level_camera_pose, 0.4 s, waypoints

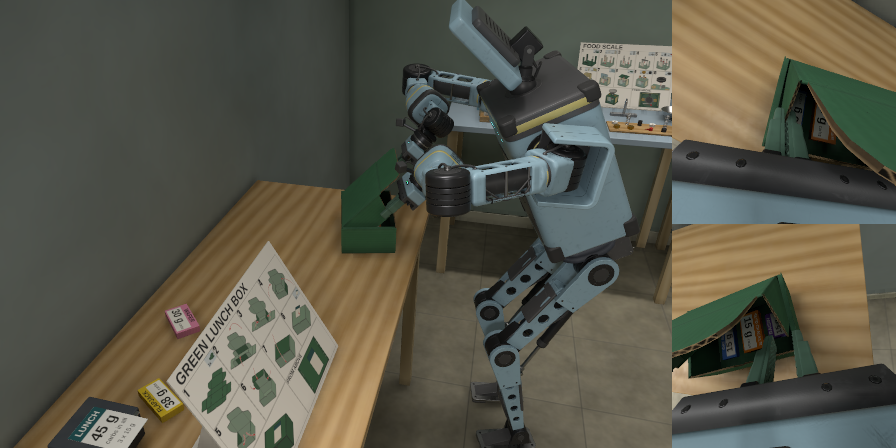R 158 753 1624, -66 75 -5, 6 12 99, 22. L 127 778 1411, -70 72 1, -3 -4 100, 2. Base. Camera 904, -1 50 87, 100 2 0
R540688656434575495506512599022 L532695603430572501497496600002 B500500500

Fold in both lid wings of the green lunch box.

R540688668459581458514551585022 L532695603430572500497496600000
